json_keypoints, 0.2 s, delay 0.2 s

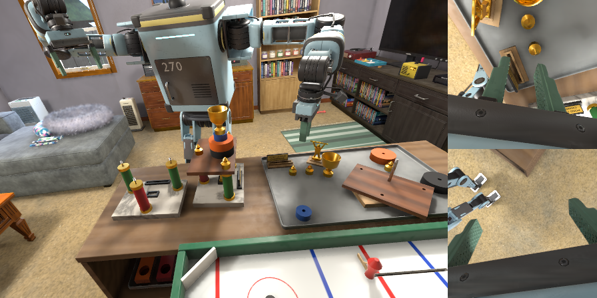R 361 -266 1200, 13 23 -97, 88 -47 1, 110. L 358 505 949, 0 -2 -100, 95 -33 0, 32. Base. Camera 1020 423 1301, -82 -25 -52, -23 97 -10
{"right": {"points": [345.8, -293.1, 1316.0, 303.8, -235.7, 1199.5, 418.7, -296.5, 1200.7]}, "left": {"points": [358.0, 507.9, 1069.3, 382.1, 497.0, 949.4, 333.0, 513.9, 949.2]}, "base": [0.0, 0.0, 0.000]}

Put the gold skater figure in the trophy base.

{"right": {"points": [345.8, -293.0, 1315.8, 303.8, -235.6, 1199.3, 418.7, -296.5, 1200.6]}, "left": {"points": [304.4, 560.5, 1039.0, 328.6, 551.0, 919.0, 279.9, 569.0, 919.0]}}
